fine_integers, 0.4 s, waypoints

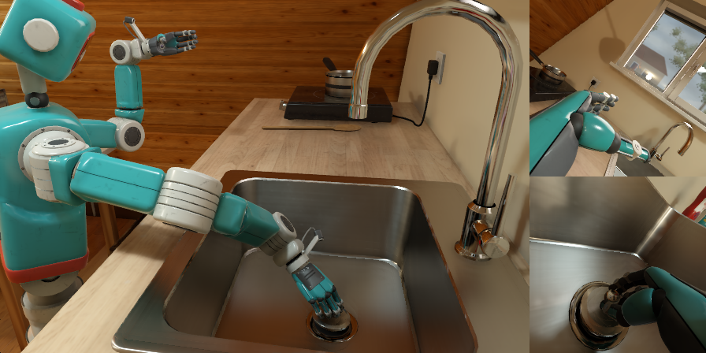R 394 -417 34, 38 -18 -91, -14 -98 13, 14, tips 11 19 82, 14 43 83, 3 43 83, -8 38 81, -18 39 72. L 377 102 455, 4 -99 12, -99 -6 -15, 63, tips 10 8 81, 14 -69 82, 3 -70 83, -8 -70 80, -19 -69 68. Camera -26 -813 524, 53 75 -39, 82 -58 -1
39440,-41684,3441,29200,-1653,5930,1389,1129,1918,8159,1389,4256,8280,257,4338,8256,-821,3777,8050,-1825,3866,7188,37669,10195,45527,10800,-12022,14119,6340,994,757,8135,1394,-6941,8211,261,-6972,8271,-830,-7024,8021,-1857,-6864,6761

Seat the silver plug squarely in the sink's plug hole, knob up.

39443,-41630,1628,29205,-1658,5928,0,1292,3388,7620,1327,3353,8019,280,3812,8076,-822,3812,8050,-1824,3914,7189,37564,10336,45552,10786,-12022,14139,6340,994,756,8135,1394,-6941,8211,261,-6972,8271,-831,-7024,8021,-1857,-6864,6761
